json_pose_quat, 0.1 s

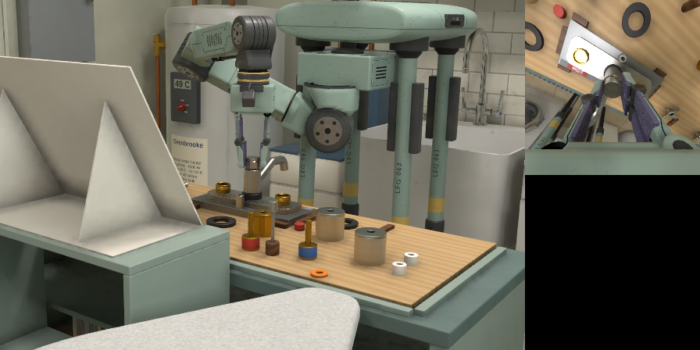R 577 31 124, 0 1 -100, 50 -87 -1, 28. Camera 1732 893 412, -79 -57 -22, -59 81 2
{"arm": {"position": [0.577, 0.031, 0.124], "rotation": [0.004, -0.966, -0.258, 0.000], "gripper": 0.028}}

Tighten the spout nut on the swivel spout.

{"arm": {"position": [0.577, 0.029, 0.125], "rotation": [0.000, -1.000, -0.017, 0.000], "gripper": 0.018}}
